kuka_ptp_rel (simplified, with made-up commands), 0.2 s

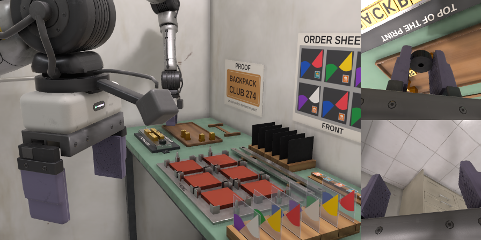R joints 5 47 4 105 50 -109 9, 410 -485 1170, 0 0 -100, 0 -100 0, 94. L joints 13 85 -94 105 26 -22 74, 104 522 959, 0 0 -100, -14 99 -1, 27. Torso joints 649. Base. Camera 626 -766 1326, -34 91 -25, 94 35 -2

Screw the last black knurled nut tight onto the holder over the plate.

L: PTP_REL {A1 -8.27, A2 0.93, A3 2.00, A4 -0.32, A5 -17.55, A6 2.61, A7 25.93}
L: GRIP(0.0)
